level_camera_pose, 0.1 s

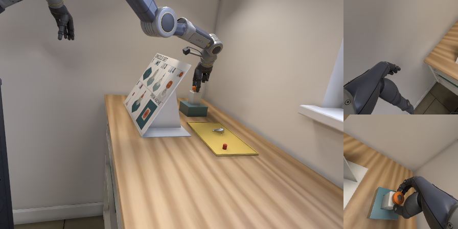R 148 214 1143, 0 100 0, -5 0 100, 34, tips 16 22 125, 24 72 125, 6 71 125, -9 41 58, -22 40 52. L -463 53 1115, 0 100 0, -1 0 -100, 96, tips 15 12 123, 21 -106 124, 4 -106 125, -13 -107 122, -28 -104 102. Base. Camera 1184, 4 30 95, 99 -12 0
R537554536500600500495500600034t500500500i500500500m500500500r500500500l500500500 L384513529500600500499500400096t500500500i500500500m500500500r500500500l500500500 B500500500

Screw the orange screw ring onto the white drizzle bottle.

R537553536500600500513500599042t500495500i500503500m500504500r500500502l500500502
